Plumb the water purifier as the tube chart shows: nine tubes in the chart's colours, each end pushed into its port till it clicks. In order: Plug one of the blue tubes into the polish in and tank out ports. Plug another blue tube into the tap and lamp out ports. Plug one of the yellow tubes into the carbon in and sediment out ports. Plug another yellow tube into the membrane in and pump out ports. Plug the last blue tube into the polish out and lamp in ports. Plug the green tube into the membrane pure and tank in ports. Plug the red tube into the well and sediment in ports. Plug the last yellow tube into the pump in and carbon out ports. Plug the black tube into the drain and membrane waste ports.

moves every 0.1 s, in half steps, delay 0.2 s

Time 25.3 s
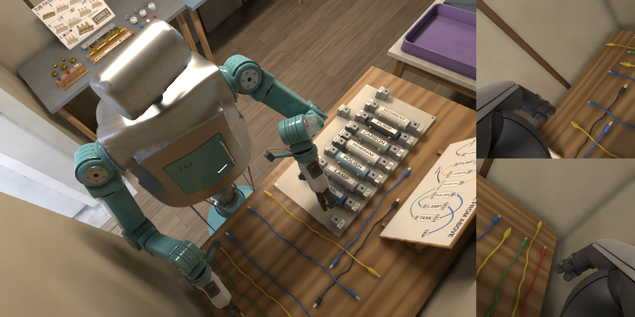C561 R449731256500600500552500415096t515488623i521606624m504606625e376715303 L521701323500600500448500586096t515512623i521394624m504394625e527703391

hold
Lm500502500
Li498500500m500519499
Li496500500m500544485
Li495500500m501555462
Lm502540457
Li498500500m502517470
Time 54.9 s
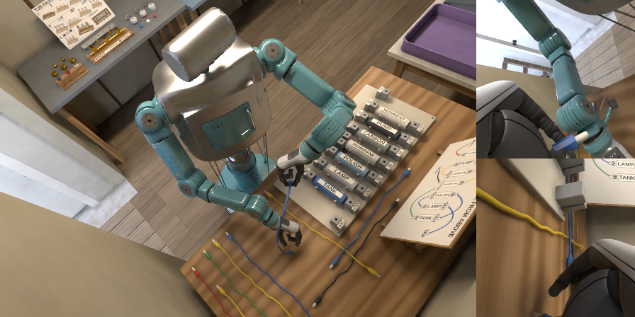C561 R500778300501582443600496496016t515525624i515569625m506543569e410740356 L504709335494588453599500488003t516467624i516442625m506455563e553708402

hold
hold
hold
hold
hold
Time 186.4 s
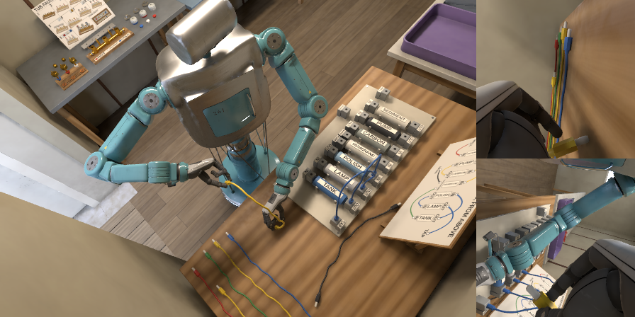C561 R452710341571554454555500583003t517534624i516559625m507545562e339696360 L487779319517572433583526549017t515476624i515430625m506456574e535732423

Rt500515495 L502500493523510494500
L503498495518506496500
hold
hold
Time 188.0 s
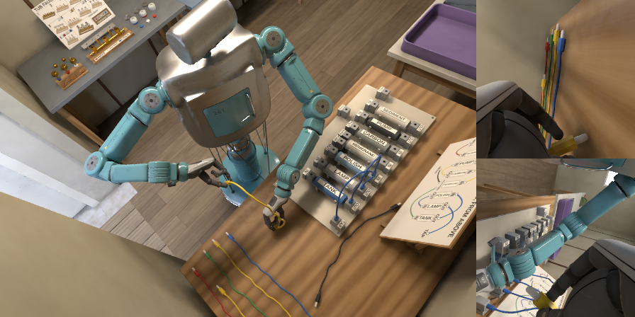C561 R452710341571554454555500583003t516534624i516559625m507545562e339697360 L488779318518577439586518548011t515471624i515434625m507456574e537724416

Lt500496500i500504500
Lt500496500i500505500
Lt500496500i500503500
Lt501495498i501505498m500500499
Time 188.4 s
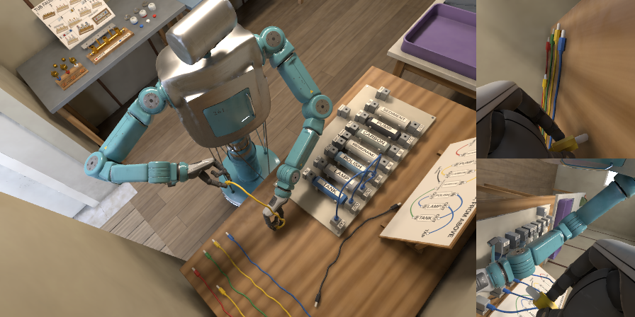C561 R452710341571554454555500583003t516534624i516559625m507545562e339696360 L488779318517577439586518547005t515467624i516438625m507456574e537725416

Lt501489496i502511496m500500497
R502502499 L500498500t502484494i503516494
R506508498500504500500 L503490501500502500500m500500497
R513516496500508500500 L508480506501504497500m500500497
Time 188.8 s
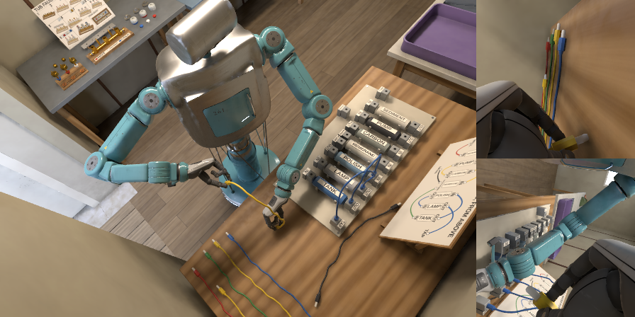C561 R452710341571554454555500583003t516534624i516559625m507545562e339696360 L488779318517577439586518547003t515466624i516440625m507456572e537725416

R527530493500516500500 L520466515503510497500i502516494m500500497e542450492
R539544491502524499500 L529452524505514496500m500500497
R549556488502530499500 L541442535508518497500
R552564485501534497500 L546438544508520497500m500500497
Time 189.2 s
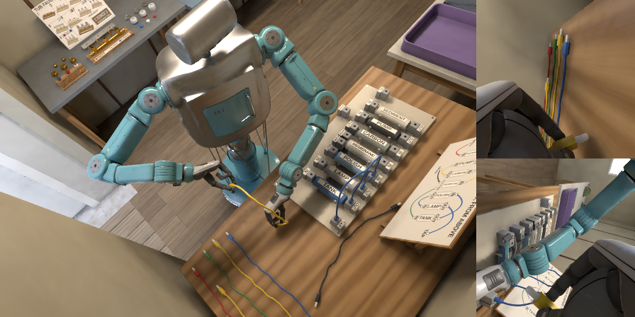C561 R456715339566554448562500578003t516534624i516559625m507545562e341699359 L490773320516577439589516543002t515465624i516440625m507456569e542720415

R545560483501534497500 L544442544507518496500
R532554483502530499500 L537450542508518497500m500500497
R525552479502528499500 L534454539508516497500e524378496
R520550477500526500500 L532454532505512496500t501485495m500499498e524422515
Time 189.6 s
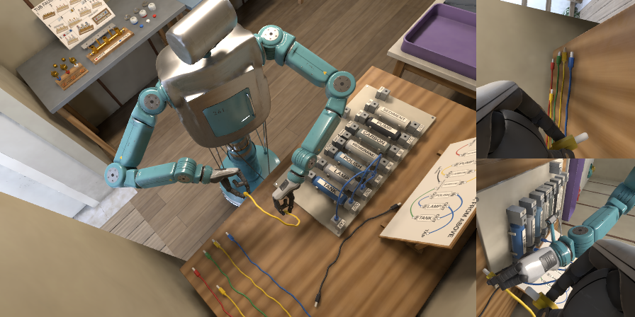C561 R465728336553554435579498562003t515534624i516559625m507545562e351710356 L499761329509580441594512531002t516465624i516440625m507456566e556699416

R516548478500522500500t502516495 L525454530505512496500e525474530
R516548478502522499500 L516454530506514498500e528496539
R520558472502528499500 L508438531508518497500e525490538
R527570466502534499500 L502424531509520495500e518478528
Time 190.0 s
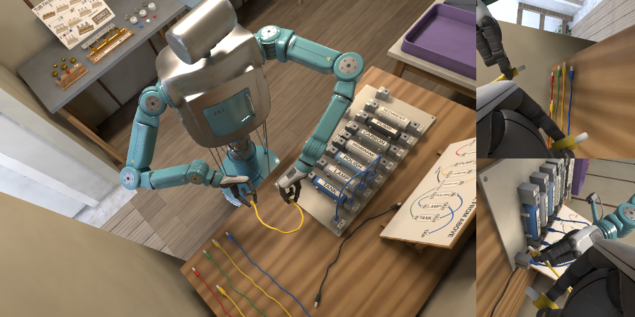C561 R469737331542555428587497548003t516534624i516559625m507545562e358722360 L505753335506582443597509523003t515465624i516440625m507455564e561683420

R537570465500538500500 L495410529507522496500e514464523
R544570468500538500500 L489408529507522496500
R553568470501538497500 L486408528509522495500
R559564470501536497500 L483408525509522495500
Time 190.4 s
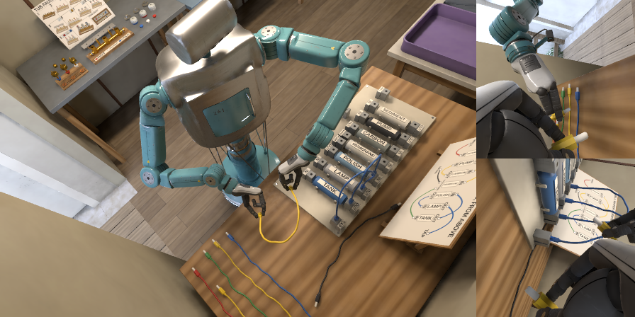C561 R474751324524556420596496527003t516534624i516559625m507545562e370736368 L505737342501584446599505509003t515465624i516440625m507455564e566678426

R561562475502528499500 L482414521507520496500e492458494
R558560479500522500500 L483426518507516496500
R549554484500514500500 L487446513505512496500
R539552491 L492466509504508499500
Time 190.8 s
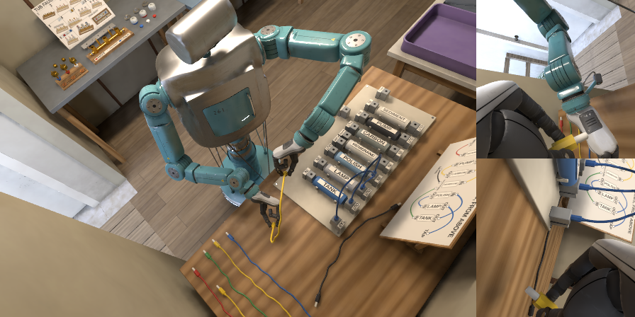C561 R487767317503557418600494500003t516534624i516559625m507545562e392745378 L501716348495587452600501492003t515465624i516440625m507455564e565670427

R528542495 L497482503
R517536501
R508524504
R505514503
